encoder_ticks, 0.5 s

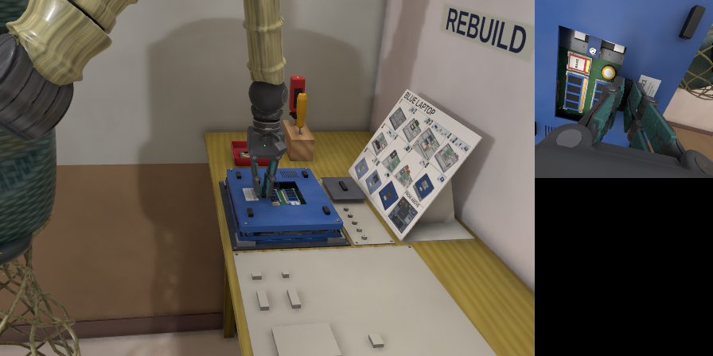R joints 138 7 4 122 -24 -18 -33, 609 -226 62, -1 0 -100, -82 58 1, 12. Torso joints 690. Camera -240 -1053 607, 66 63 -40, 71 -71 5
3616,2123,2089,3438,1770,1846,1671,12,690

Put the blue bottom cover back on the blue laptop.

3591,2117,2085,3430,1768,1865,1674,0,689
